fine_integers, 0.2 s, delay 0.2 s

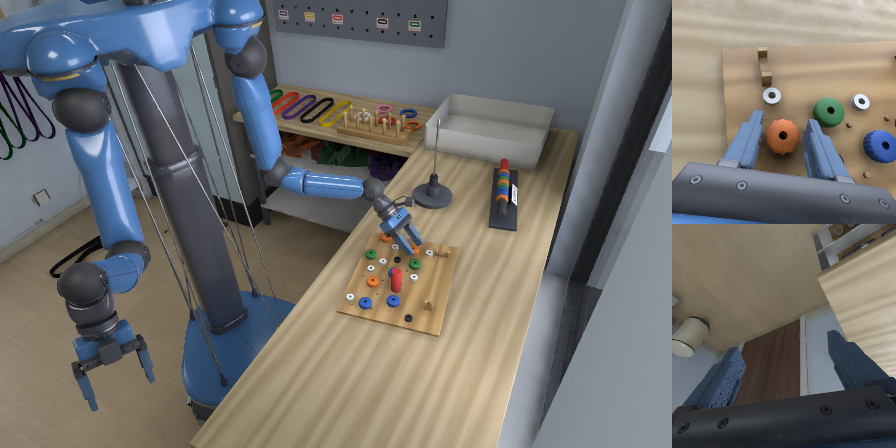R 548 -417 241, 35 -15 -93, 3 99 -15, 94. L 505 457 34, 69 15 -71, 21 -98 0, 47. Base. Camera 1205 -366 1003, -62 47 -63, 64 77 -6
54810,-41701,24140,17,27773,-2127,9400,50517,45717,3405,-28173,-2945,-11626,4673,0,0,0

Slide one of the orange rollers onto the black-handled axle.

54824,-41709,24127,17,27774,-2126,9400,50566,45706,3412,-28178,-2945,-11623,673,4,-10,-3
